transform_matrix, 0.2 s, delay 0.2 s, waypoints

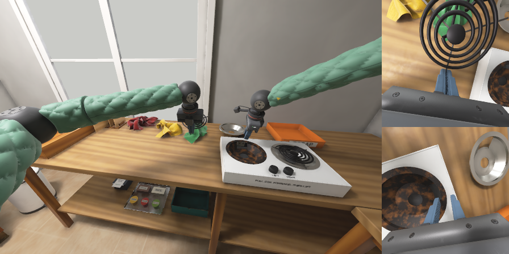R 622 -475 117, 26 -7 -96, 81 -53 26, 26. L 675 -187 158, 27 -13 -95, -43 -90 0, 2. Base. Camera 148 -30 463, 85 -25 -46, -28 -96 0
right matrix: 0.525 0.809 0.265 0.622 0.847 -0.526 -0.071 -0.475 0.082 0.262 -0.962 0.117; gripper: 0.026
left matrix: 0.864 -0.427 0.268 0.675 -0.407 -0.904 -0.129 -0.187 0.297 0.003 -0.955 0.158; gripper: 0.002
base: 0.000 0.000 0.000

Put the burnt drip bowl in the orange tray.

right matrix: 0.433 0.859 0.272 0.624 0.901 -0.413 -0.132 -0.461 -0.001 0.303 -0.953 0.114
left matrix: 0.864 -0.427 0.267 0.677 -0.406 -0.904 -0.133 -0.186 0.298 0.006 -0.955 0.159; gripper: 0.000
base: 0.000 0.000 0.001
